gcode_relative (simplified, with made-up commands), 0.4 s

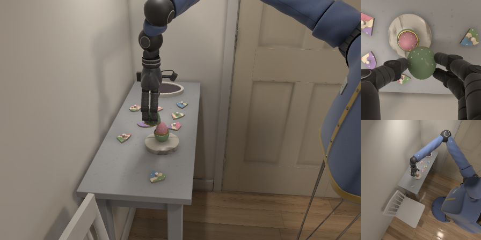R 748 -41 156, 1 2 -100, -15 99 1, 42, tips 0 -33 177, 15 32 178, -15 32 178. Base. Camera 422 901 701, 20 -84 -50, -97 -24 1

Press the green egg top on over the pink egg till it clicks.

G91 G1 X-18.8 Y-33.3 Z1.8 A-0.2 B-0.4 C0.0 S27.7
